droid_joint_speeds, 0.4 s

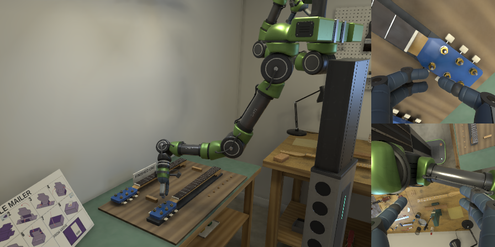R joints 14 93 114 9 104 -9, 222 -274 1747, -17 4 -98, 99 0 -17, 90, tips 0 -54 146, 12 53 147, -12 53 147. L joints 22 19 66 -40 -98 -73, 491 466 948, -3 3 -100, -64 77 4, 14, tips 0 16 130, 12 -15 131, -12 -15 131. Torso joints 836. Base. Camera -456 1314 1672, 66 -70 -27, -72 -69 1

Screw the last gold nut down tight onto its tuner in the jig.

[0.00, 0.00, 0.00, 0.00, 0.00, 0.00, 0.29, 0.000, 0.000, 0.000, 0.000, 0.000, 0.000, 0.000, 0.000, 0.000, 0.00, 0.00, 0.00, 0.00, 0.00, 0.01, 0.89, 0.000, 0.000, 0.000, 0.000, 0.000, 0.000, 0.000, 0.000, 0.000, 0.000, 0.000, 0.000, 0.000]
